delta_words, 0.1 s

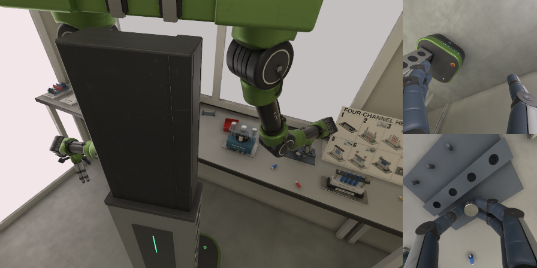R 555 786 839, 0 100 0, 56 0 -83, 17, tips 0 -17 145, 12 17 146, -12 17 147. L -589 899 774, 23 97 -8, -30 15 94, 126, tips 0 75 145, 12 -74 147, -12 -74 147. Base. Camera 1663, 2 63 78, 100 -4 0

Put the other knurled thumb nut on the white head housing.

R up 3 close 16t500511496i500490497m500491497 L right 0 B500500500
